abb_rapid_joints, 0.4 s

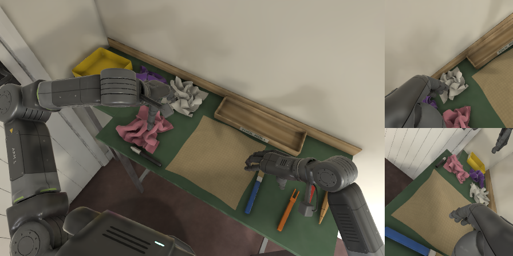R joints 92 52 -64 101 108 -77 -39, 494 -164 108, 9 0 -100, 6 100 1, 96, tips 15 -12 123, 21 106 124, 4 106 125, -13 107 122, -28 104 102. L joints 120 51 -73 117 82 -98 64, 469 192 231, 0 0 -100, -100 0 0, 96, tips 15 12 123, 21 -106 124, 4 -106 125, -13 -107 122, -28 -104 102. Torso joints 174. Base. Camera 164 -59 775, 47 23 -85, 49 -87 4
T_ROB_R: MoveAbsJ [92.2,51.5,-64.5,100.8,108.0,-77.1,-38.9], vmax, fine, tool0;
T_ROB_R: g_MoveTo 96.0;
T_ROB_R: Set_thumb [15.0,-12.1,123.1];
T_ROB_R: Set_index [21.1,105.7,124.2];
T_ROB_R: Set_middle [4.0,106.4,125.3];
T_ROB_R: Set_ring [-12.5,106.7,121.6];
T_ROB_R: Set_little [-28.1,104.4,102.2];
T_ROB_L: MoveAbsJ [120.4,51.3,-73.0,116.9,82.4,-98.0,63.5], vmax, fine, tool0;
T_ROB_L: g_MoveTo 96.0;
T_ROB_L: Set_thumb [15.1,12.0,123.1];
T_ROB_L: Set_index [21.1,-105.7,124.2];
T_ROB_L: Set_middle [4.0,-106.2,125.3];
T_ROB_L: Set_ring [-12.5,-106.9,121.5];
T_ROB_L: Set_little [-28.1,-104.4,102.2];
Set_torso [173.6];
Set_base [0.0,0.0,0.0];

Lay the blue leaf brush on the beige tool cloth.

T_ROB_R: MoveAbsJ [93.1,50.7,-63.9,99.1,113.0,-83.2,-40.3], vmax, fine, tool0;
T_ROB_R: Set_thumb [14.9,-12.0,123.1];
T_ROB_R: Set_index [21.1,105.6,124.3];
T_ROB_R: Set_ring [-12.6,106.7,121.6];
T_ROB_R: Set_little [-28.2,104.3,102.2];
